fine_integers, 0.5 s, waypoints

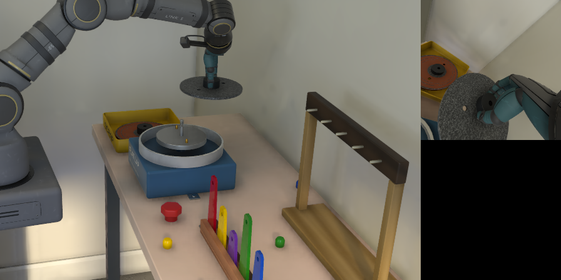R 594 157 186, 1 1 -100, 37 93 1, 33, tips 12 15 104, 18 60 105, 3 60 105. Base. Camera -46 -1359 742, 36 84 -40, 93 -37 5
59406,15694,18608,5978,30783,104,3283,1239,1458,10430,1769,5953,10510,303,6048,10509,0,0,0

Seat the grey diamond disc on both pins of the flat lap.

53062,9138,18615,-3885,31215,63,1822,1396,3713,9843,1697,4604,10117,357,5212,10222,-1,4,1
